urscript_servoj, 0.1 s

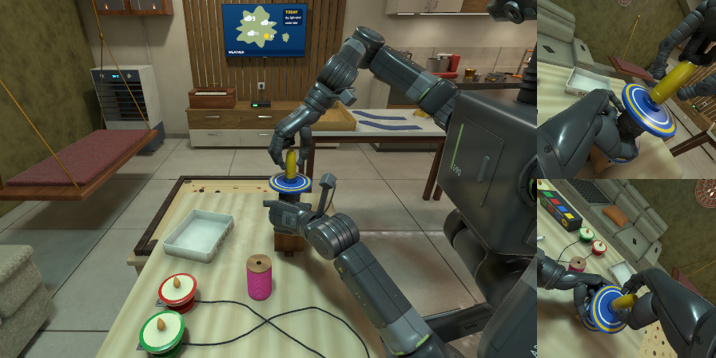R joints 126 32 -107 114 -98 62 -113, 460 -43 252, -1 0 -100, 94 35 -1, 27, tips 15 26 124, 24 69 125, 6 68 125, -10 41 58, -22 40 52. L joints 26 23 -33 116 45 -47 67, 461 -34 137, -3 -93 -37, -100 3 0, 28, tips 16 -18 107, 16 -76 108, 6 -45 62, -10 -43 56, -22 -42 51. Torso joints 264. Base. Camera 422 574 537, 13 -87 -47, -99 -15 0
servoj([2.2006, 0.5508, -1.8750, 1.9856, -1.7167, 1.0817, -1.9730]) # right
rq_move(182) # right
set_thumb([0.015, 0.026, 0.124]) # right
set_index([0.024, 0.069, 0.125]) # right
set_middle([0.006, 0.068, 0.125]) # right
set_ring([-0.010, 0.041, 0.058]) # right
set_little([-0.022, 0.040, 0.052]) # right
servoj([0.4543, 0.3958, -0.5737, 2.0219, 0.7866, -0.8188, 1.1766]) # left
rq_move(182) # left
set_thumb([0.016, -0.018, 0.107]) # left
set_index([0.016, -0.076, 0.108]) # left
set_middle([0.006, -0.045, 0.062]) # left
set_ring([-0.010, -0.043, 0.056]) # left
set_little([-0.022, -0.042, 0.051]) # left
set_torso([0.264])
set_base([0.000, 0.000, 0.0000])

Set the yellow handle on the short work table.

servoj([2.2540, 0.4018, -1.9077, 1.9577, -1.7266, 1.3221, -1.4812]) # right
rq_move(200) # right
set_thumb([0.015, 0.031, 0.124]) # right
set_index([0.024, 0.063, 0.125]) # right
set_middle([0.006, 0.069, 0.124]) # right
set_ring([-0.010, 0.040, 0.066]) # right
set_little([-0.021, 0.039, 0.060]) # right
servoj([0.4538, 0.3935, -0.5756, 2.0204, 0.7834, -0.8172, 1.1762]) # left
rq_move(222) # left
set_thumb([0.018, -0.029, 0.105]) # left
set_index([0.017, -0.063, 0.104]) # left
set_middle([0.006, -0.045, 0.063]) # left
set_little([-0.021, -0.042, 0.051]) # left
set_base([0.000, 0.000, -0.0001])
